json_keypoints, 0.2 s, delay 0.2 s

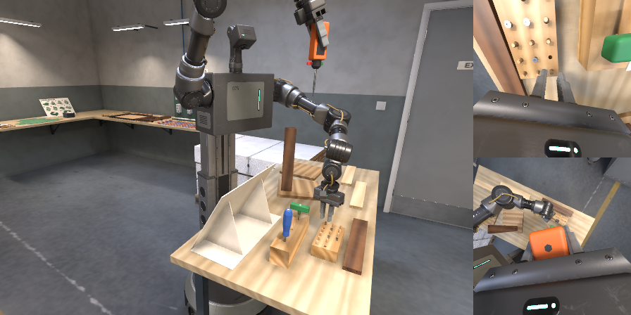R 540 -38 734, 20 38 -90, 88 -47 0, 42. L 551 95 82, 0 0 -100, -100 -9 0, 21. Base. Camera 1084 -772 636, -76 57 -30, 60 80 1
{"right": {"points": [515.6, -83.5, 841.8, 513.0, -23.3, 733.5, 567.4, -52.7, 733.5]}, "left": {"points": [550.1, 95.4, 202.1, 530.2, 93.6, 82.0, 570.8, 97.0, 82.1]}, "base": [0.0, 0.0, 0.000]}

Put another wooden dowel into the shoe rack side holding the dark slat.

{"right": {"points": [515.0, -83.4, 842.7, 516.7, -25.6, 734.4, 562.4, -50.2, 734.4]}, "left": {"points": [549.9, 97.2, 185.3, 530.1, 95.3, 65.3, 570.7, 98.8, 65.4]}, "base": [-0.1, 0.0, 0.000]}
